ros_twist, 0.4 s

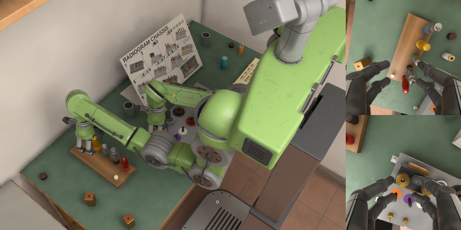R 416 49 126, 0 0 -100, 43 -90 0, 31, tips 18 -24 147, 18 23 146, -18 23 146, -18 -23 146. L 551 282 184, 0 -1 -100, 33 -94 0, 50, tips 18 33 147, 18 -33 147, -18 -33 147, -18 33 147. Base. Camera -115 659 1341, 35 -47 -81, -79 -61 1

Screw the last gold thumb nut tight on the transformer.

right_twist: {linear: {x: 0.000, y: 0.001, z: 0.000}, angular: {x: 0.00, y: 0.00, z: 0.00}}
right_gripper: {position: 0.027}
right_thumb: {thumb_x: 0.000, thumb_y: 0.010, thumb_z: -0.003}
right_index: {index_x: 0.000, index_y: -0.005, index_z: 0.000}
right_middle: {middle_x: 0.000, middle_y: -0.005, middle_z: 0.000}
right_ring: {ring_x: 0.000, ring_y: 0.005, ring_z: -0.001}
left_twist: {linear: {x: 0.000, y: 0.000, z: 0.000}, angular: {x: 0.00, y: 0.00, z: 0.00}}
left_gripper: {position: 0.050}
left_thumb: {thumb_x: 0.000, thumb_y: 0.000, thumb_z: 0.000}
left_index: {index_x: 0.000, index_y: 0.000, index_z: 0.000}
left_middle: {middle_x: 0.000, middle_y: 0.000, middle_z: 0.000}
left_ring: {ring_x: 0.000, ring_y: 0.000, ring_z: 0.000}
cmd_vel: {linear: {x: 0.000, y: 0.000}, angular: {z: 0.000}}
